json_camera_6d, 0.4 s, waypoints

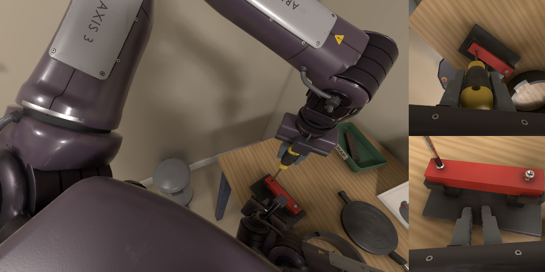R 209 220 611, 49 -3 87, 74 54 -40, 13. L 219 52 492, 0 59 81, 89 36 -26, 32. Base. Camera 1507, 0 -59 -81
{"right": {"position": [0.209, 0.220, 0.611], "rotation": [0.462, -0.840, -0.283, 0.742, 0.542, -0.396], "gripper": 0.013}, "left": {"position": [0.219, 0.052, 0.492], "rotation": [0.448, -0.720, 0.531, 0.894, 0.362, -0.264], "gripper": 0.032}, "base": [0.000, 0.000, 0.000]}

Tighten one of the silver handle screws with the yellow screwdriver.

{"right": {"position": [0.210, 0.225, 0.616], "rotation": [0.466, -0.843, -0.270, 0.743, 0.538, -0.398], "gripper": 0.013}, "left": {"position": [0.220, 0.056, 0.492], "rotation": [0.971, -0.193, 0.140, 0.239, 0.783, -0.574], "gripper": 0.000}, "base": [0.000, 0.000, 0.000]}
